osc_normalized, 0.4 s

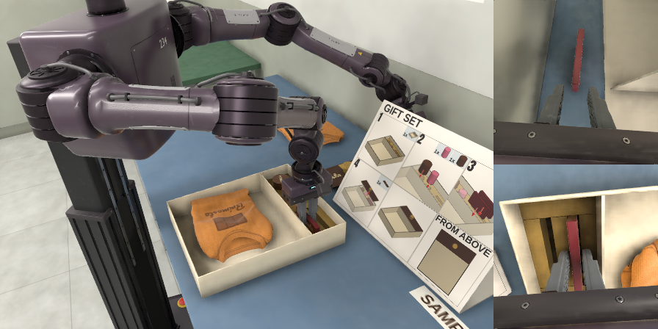R 429 52 50, 0 0 -100, -79 -61 0, 16. L 703 308 82, 42 -49 -76, -78 -62 -3, 30. Base. Camera 537 -709 706, -26 80 -54, 96 25 -9

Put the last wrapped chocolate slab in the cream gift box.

[0.001, -0.001, 0.130, 0.006, 0.000, -0.007, 0.71, 0.023, -0.029, -0.015, 0.000, 0.000, 0.000, 0.45, 0.000, 0.000, 0.000]
